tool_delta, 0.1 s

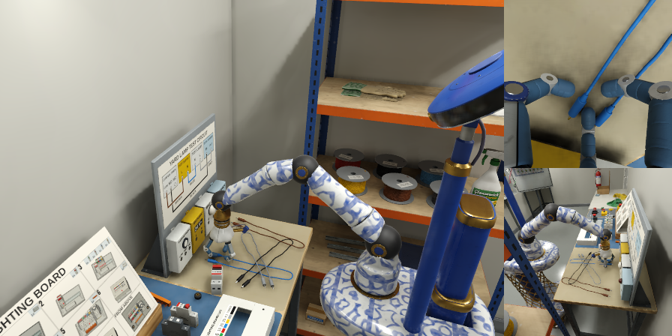R -100 1004 1198, -1 100 0, -32 -1 -95, 34, tips 0 -25 132, 22 13 133, -21 13 133. Base. Camera 1013, 1 46 89, 100 -1 0

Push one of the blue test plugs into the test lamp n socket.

R500500504500500500501t500500500i500500500m500500500 B500500500
